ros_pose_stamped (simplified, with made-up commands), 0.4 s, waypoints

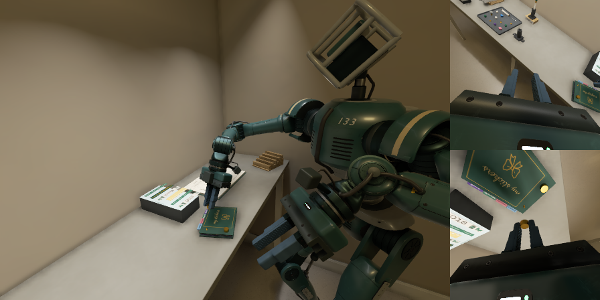R 514 -87 111, 34 20 -92, -49 87 1, 17. L 484 272 232, 79 -16 -60, -19 -98 1, 30. Base. Camera 610 525 510, -24 -92 -31, -96 27 -5
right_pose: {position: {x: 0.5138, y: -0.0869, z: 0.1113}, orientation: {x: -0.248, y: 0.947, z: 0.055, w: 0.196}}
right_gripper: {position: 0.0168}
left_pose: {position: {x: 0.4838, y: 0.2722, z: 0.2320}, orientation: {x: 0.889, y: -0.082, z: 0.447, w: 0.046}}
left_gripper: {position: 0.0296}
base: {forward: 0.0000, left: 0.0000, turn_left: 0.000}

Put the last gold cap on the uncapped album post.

right_pose: {position: {x: 0.5295, y: -0.0766, z: 0.0686}, orientation: {x: -0.257, y: 0.944, z: 0.053, w: 0.198}}
right_gripper: {position: 0.0000}
base: {forward: 0.0000, left: 0.0001, turn_left: 0.000}
